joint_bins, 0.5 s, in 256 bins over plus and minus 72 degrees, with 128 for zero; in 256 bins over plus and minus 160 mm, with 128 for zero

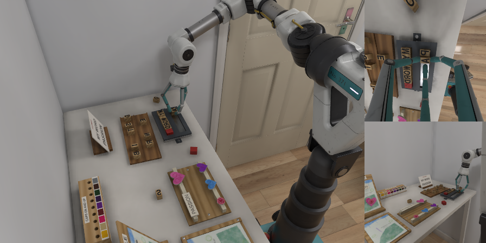R joints 61 98 -81 105 -94 60 34, 372 -513 41, 14 0 -99, -90 42 -12, 22, tips 0 -20 199, 17 11 200, -9 6 200. Torso joints 367. Base. Camera 655 490 892, -23 -72 -66, -95 30 0

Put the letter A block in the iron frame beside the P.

128 120 131 120 129 141 127 29 128 124 130 135 131 130 128 128 128 128 128 128 128
